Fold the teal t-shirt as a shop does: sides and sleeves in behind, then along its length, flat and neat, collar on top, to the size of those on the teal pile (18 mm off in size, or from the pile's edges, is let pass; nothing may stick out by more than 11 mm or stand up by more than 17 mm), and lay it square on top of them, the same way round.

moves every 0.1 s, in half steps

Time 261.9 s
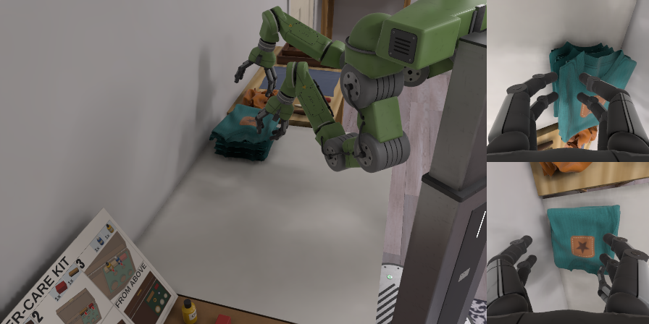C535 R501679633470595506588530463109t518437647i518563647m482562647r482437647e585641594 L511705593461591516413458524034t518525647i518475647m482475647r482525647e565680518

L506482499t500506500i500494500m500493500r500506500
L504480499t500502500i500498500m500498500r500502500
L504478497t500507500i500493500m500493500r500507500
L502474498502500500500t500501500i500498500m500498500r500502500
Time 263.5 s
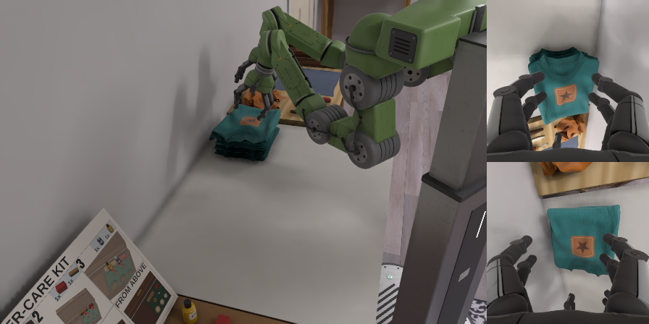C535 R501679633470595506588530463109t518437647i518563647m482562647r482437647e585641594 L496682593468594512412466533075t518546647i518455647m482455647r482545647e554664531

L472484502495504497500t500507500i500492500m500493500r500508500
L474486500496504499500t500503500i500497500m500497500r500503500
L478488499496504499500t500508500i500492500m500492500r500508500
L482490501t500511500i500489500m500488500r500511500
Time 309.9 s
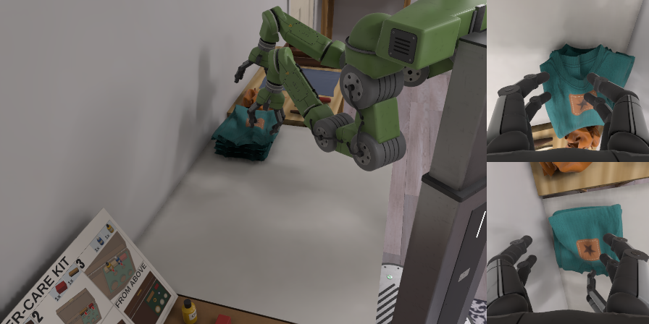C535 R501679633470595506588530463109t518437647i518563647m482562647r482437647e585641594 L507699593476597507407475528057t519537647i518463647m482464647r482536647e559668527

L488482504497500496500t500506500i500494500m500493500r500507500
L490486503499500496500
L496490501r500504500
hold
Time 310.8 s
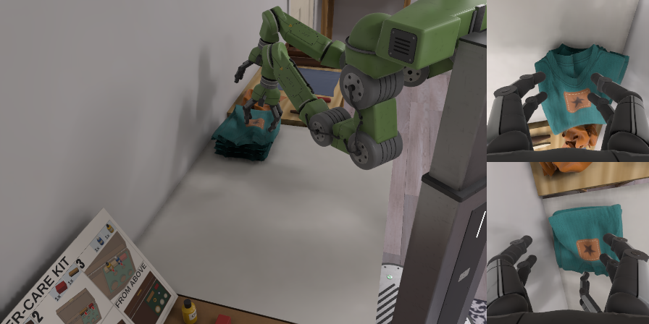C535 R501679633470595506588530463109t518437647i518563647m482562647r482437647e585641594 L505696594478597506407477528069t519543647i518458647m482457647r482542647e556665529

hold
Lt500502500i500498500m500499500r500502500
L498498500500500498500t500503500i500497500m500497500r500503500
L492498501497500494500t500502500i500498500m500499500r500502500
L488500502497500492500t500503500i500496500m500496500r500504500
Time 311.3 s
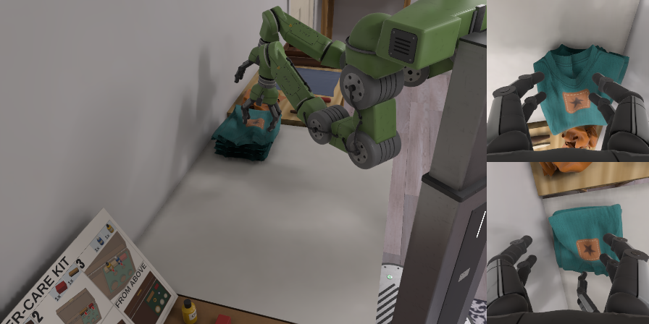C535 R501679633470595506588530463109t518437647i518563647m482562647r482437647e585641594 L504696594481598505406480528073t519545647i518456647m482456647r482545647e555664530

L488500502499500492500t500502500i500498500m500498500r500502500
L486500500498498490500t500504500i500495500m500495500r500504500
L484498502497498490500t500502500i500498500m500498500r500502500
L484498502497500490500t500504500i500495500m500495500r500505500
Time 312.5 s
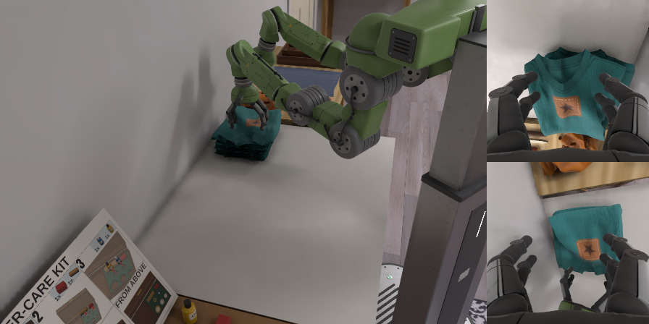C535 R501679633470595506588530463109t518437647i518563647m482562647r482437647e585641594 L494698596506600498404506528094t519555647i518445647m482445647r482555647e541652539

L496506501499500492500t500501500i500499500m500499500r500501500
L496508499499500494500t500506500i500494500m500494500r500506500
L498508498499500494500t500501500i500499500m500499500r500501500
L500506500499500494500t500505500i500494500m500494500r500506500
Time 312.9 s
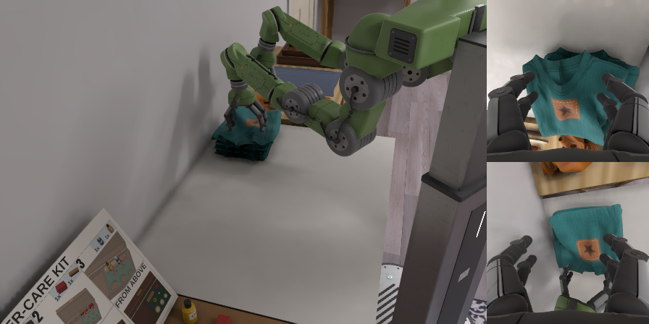C535 R500679633470595506588530463109t518437647i518563647m482562647r482437647e585641594 L493700596512599497405512528102t519559647i518441647m482441647r482559647e538651541

L500504500497500496500i500496499r500504499
L500504498498500498500
hold
Li500499500
L504496499
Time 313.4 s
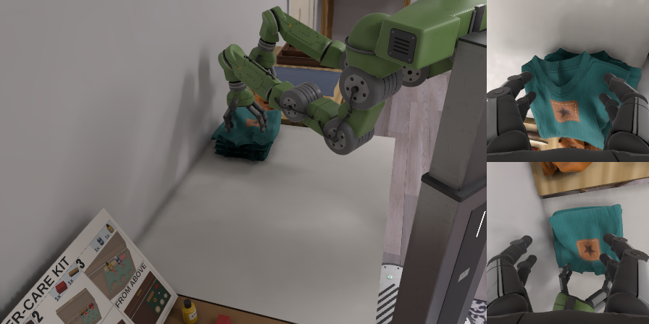C535 R500679633470595506588530463109t518437647i518563647m482562647r482437647e585641594 L493701595513599496405514528109t519562647i518437646m482437647r482563646e536651542

hold
hold
L502500500
L504504499502500500500
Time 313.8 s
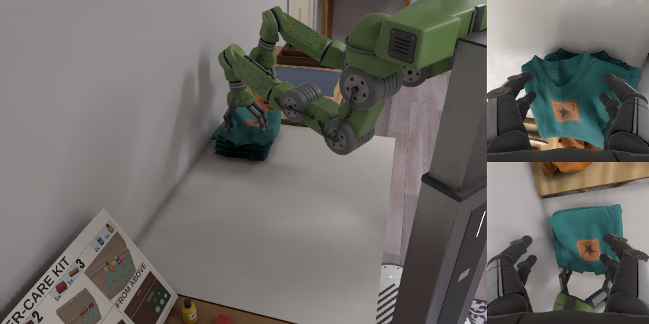C535 R501679633470595506588530463109t518437647i518563647m482562647r482437647e585641594 L493702596513599496405514528110t519563647i518437647m482437647r482563646e537651542

L504506499
L504508497
L504508497
L504508499
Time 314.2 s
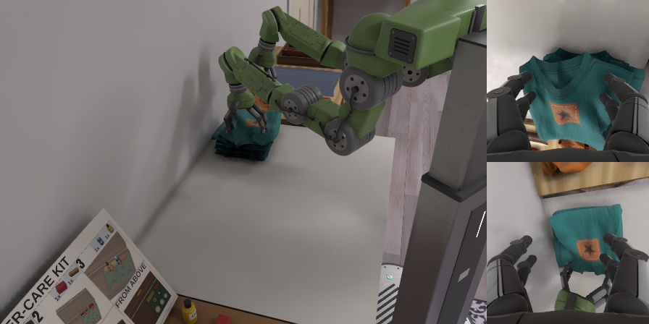C535 R501679633470595506588530463109t518437647i518563647m482562647r482437647e585641594 L493704595513599496405514528110t519563647i518437647m482437647r482563646e537652541

L504508499
L502506500
L502506500
L504506499500500500500
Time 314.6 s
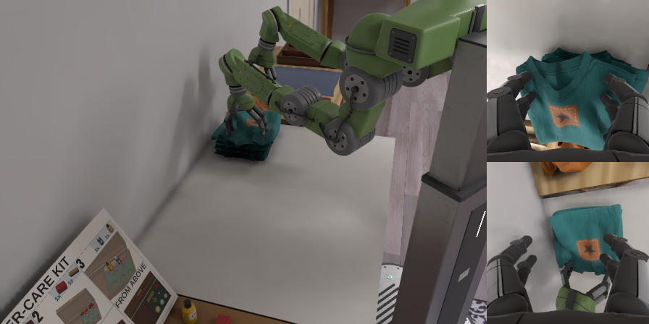C535 R500679633470595506588530463109t518437647i518563647m482562647r482437647e585641594 L493705596513599496405514528110t519563647i518437647m482437647r482563646e537653541

L504508497
L502508498
L502508500
L504506499
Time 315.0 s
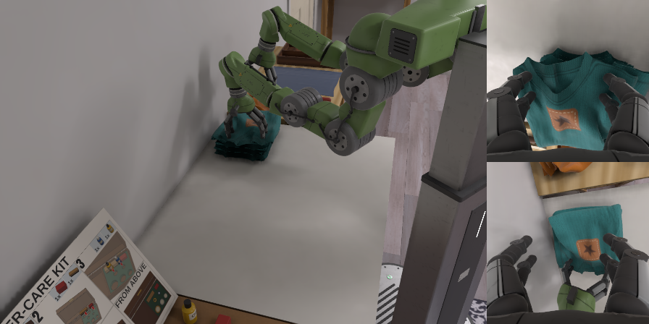C535 R501679633470595506588530463109t518437647i518563647m482562647r482437647e585641594 L493707596513599496405514528110t519563647i518437647m482437647r482563646e537655541

L504508499
L504510499
L504498499r500501501
Lt500501500
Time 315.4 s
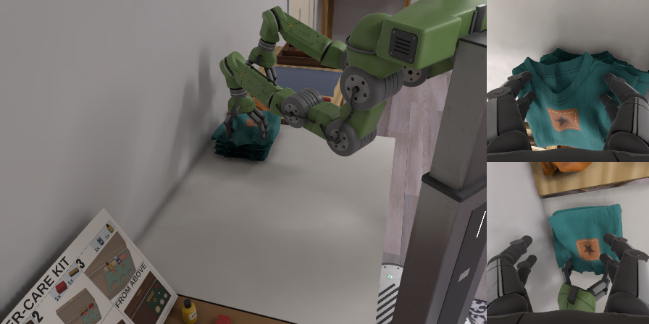C535 R501679633470595506588530463109t518437647i518563647m482562647r482437647e585641594 L493707596513599497405513528110t519563647i518437647m482437647r482563647e537655541

L502500500
Lt500500499
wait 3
Lt499500500
L502502500r500501499
L500504500
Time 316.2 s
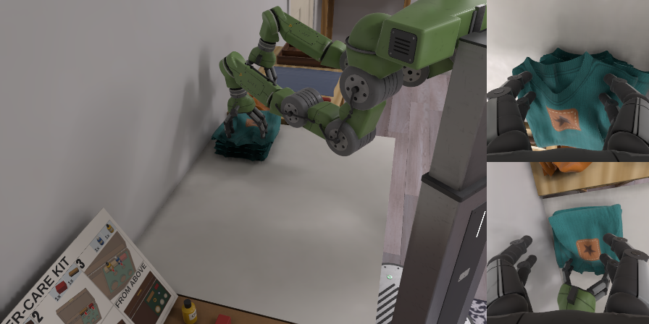C535 R501679633470595506588530463109t518437647i518563647m482562647r482437647e585641594 L493708596513599497405513528110t518563646i518437647m482437647r482562647e537655541

L498504500t500500501
L498504500
L496504501
L496506503r500504500
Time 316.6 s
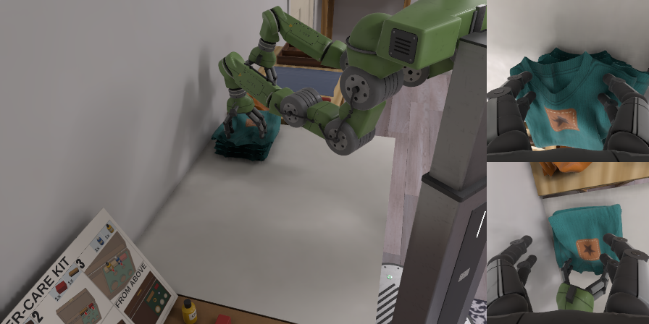C535 R501679633469595506588530463109t518437647i518563647m482562647r482437647e585641594 L492708596513599497405513528109t518562647i518437647m482437647r482560647e536655542

L496506503t501502500
L496506503r500506499
L494506503t501503499r500507499
L494506501497500496500t500503499r500508499
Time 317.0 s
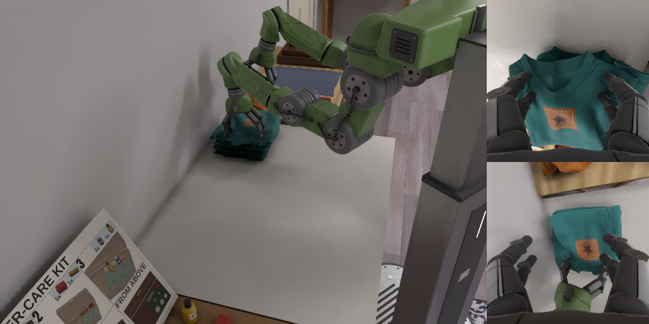C535 R501679633469595506588530463109t518437647i518563647m482562647r482437647e585641594 L491708597512599497405513528110t519563647i518437647m482437647r482560647e535655543

L494508501
L496508501r500507499
L496508501r500508498
L494508501r500508498
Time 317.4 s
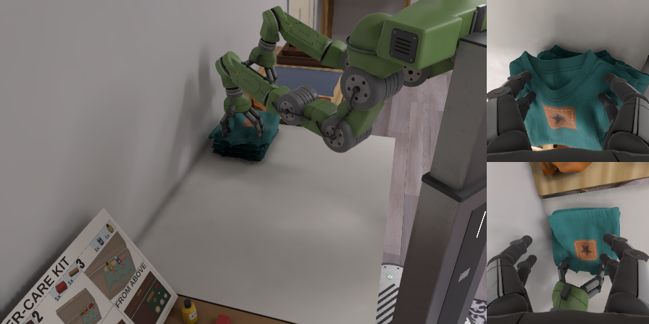C535 R501679633469595506588530463109t518437647i518563647m482562647r482437647e585641594 L489708597512599497405513528111t519564646i518437647m482437647r482561647e534654543

L494508501
L496508501t500499500
L498506498r500509498
L498506498
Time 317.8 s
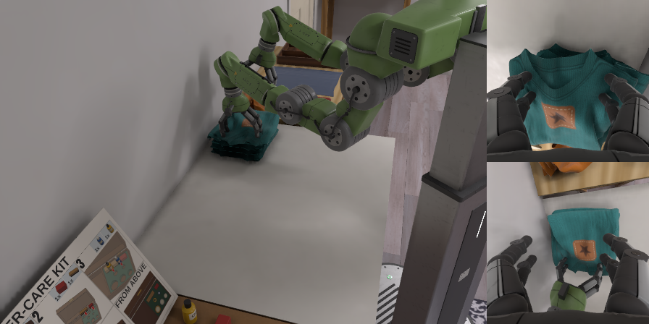C535 R501679633469595506588530463109t518437647i518563647m482562647r482437647e585641594 L488708598512599497405513528111t519564646i518437647m482437647r482562646e533654544

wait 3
Lt500500501
L502504498
L502502498r500508499
L500502498r500507499
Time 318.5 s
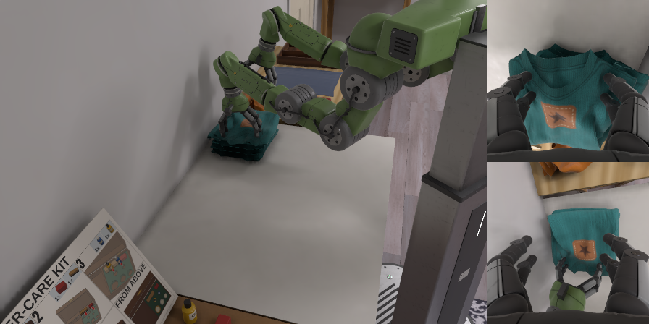C535 R501679633470595506588530463109t518437647i518563647m482562647r482437647e585641594 L488708598513599497405513528110t519563647i518437647m482437647r482566646e533654544

hold
Lr500504499
L500502498t500501499r500503499
Lr500502499
L498504500r500502500
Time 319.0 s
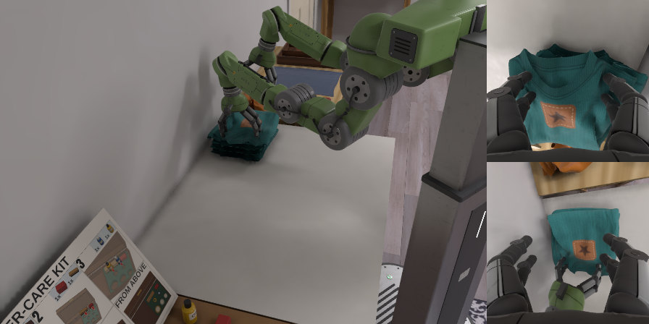C535 R501679633469595506588530463109t518437647i518563647m482562647r482437647e585641594 L487708598513599496405514528109t519562647i518437647m482437647r482565646e532653545

L496504501r500502500
L496502501r500502500
L496502501
L496504501t499502500
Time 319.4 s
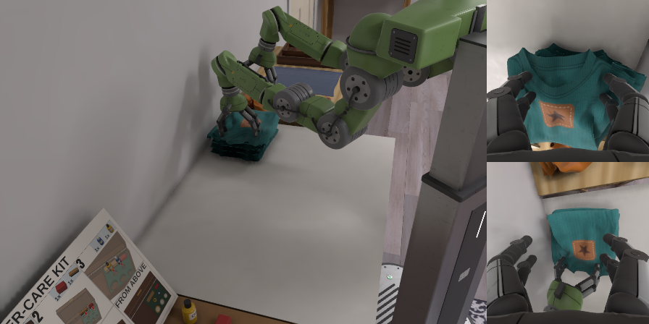C535 R501679633469595506588530463109t518437647i518563647m482562647r482437647e585641594 L486708599513599496405514528110t519562647i518437647m482437647r482563647e531653545

L496504501
L496504503
L496504503t500501500r500504499
L496504501
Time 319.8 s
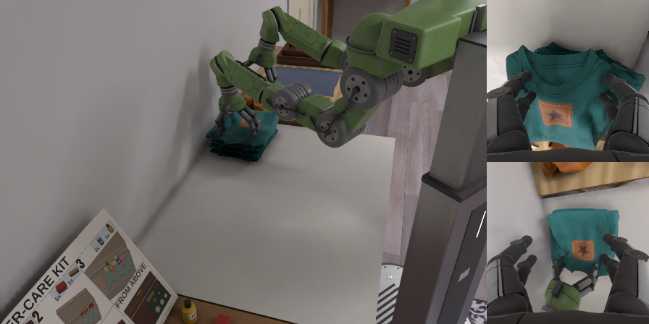C535 R501679633469595506588530463109t518437647i518563647m482562647r482437647e585641594 L485708600513599496405513528111t518564647i518437647m482437647r482563647e530652546

L498504500
hold
Lt501501500
Lr500505499
Lt501500500
hold
hold
L502502498t500499500
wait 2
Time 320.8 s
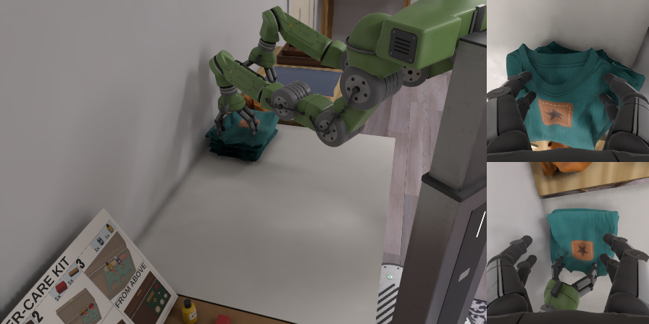C535 R501679633470595506588530463109t518437647i518563647m482562647r482437647e585641594 L484708600513599496405514528111t519563647i518437647m482437647r482563647e530652547

L502502498
hold
Lr500505499
hold
L502500500
L500502500r500506499
L498502500
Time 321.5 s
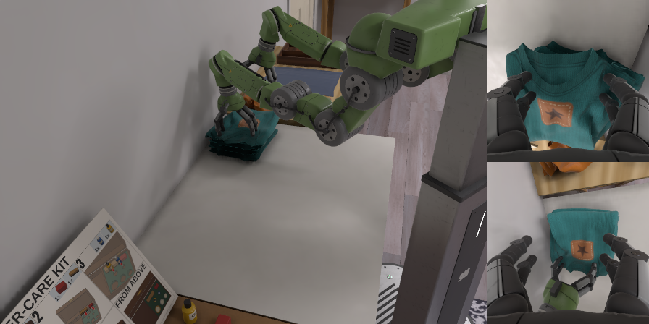C535 R501679633470595506588530463109t518437647i518563647m482562647r482437647e585641594 L484708600513599496405514528110t519563647i518437647m482437647r482563647e529651547

hold
L498502500r500505498
L496502501
L496502501
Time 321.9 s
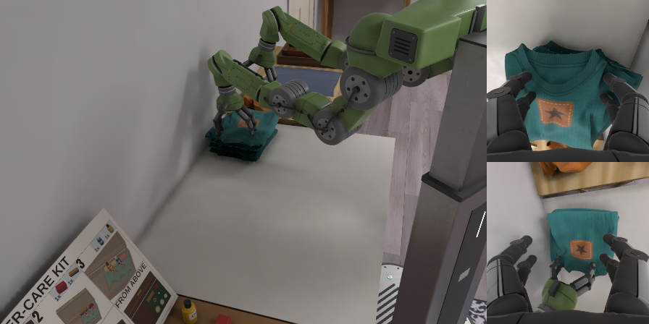C535 R501679633470595506588530463109t518437647i518563647m482562647r482437647e585641594 L483708600513599496405514528109t519562647i518437647m482437647r482564646e529651547

L498502500r500504499
L498502500r500503500
Lr500502500
Lt500501499
hold
Lr500502500
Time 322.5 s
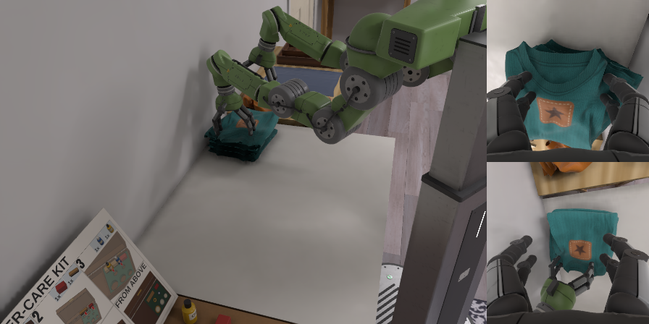C535 R501679633470595506588530463109t518437647i518563647m482562647r482437647e585641594 L482708601513599496405514528110t519562646i518437647m482437647r482564646e528651548

hold
L502500498t500501500r500502500
L502498498r500502500
L502494498t500501501
L504492499
L504488499r500501500
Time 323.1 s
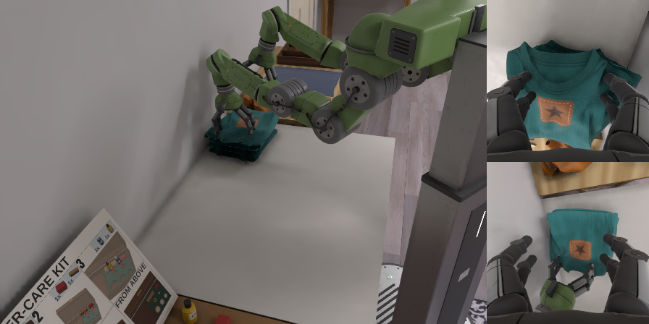C535 R500679633470595506588530463109t518437647i518563647m482562647r482437647e585641594 L482707601514599496405514528111t519563647i518437647m482437647r482564647e528650548

L504484499
L502482498
L502478498r500499500
L504476499t500499500r500498500
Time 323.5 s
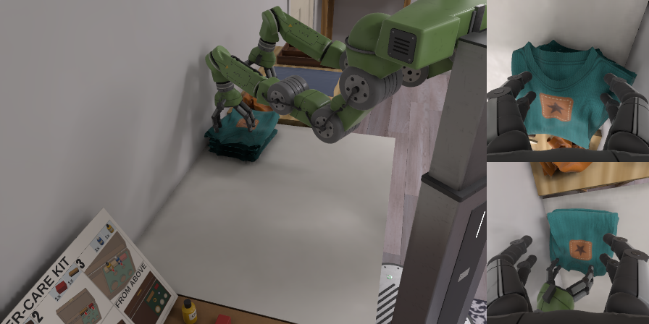C535 R500679633470595506588530463109t518437647i518563647m482562647r482437647e585641594 L482703601514599496405514528111t519564647i518437647m482437647r482565647e528648548

L506474499501502506500
L506470497504504512500
L505466493504504514500
L505462491504504514500
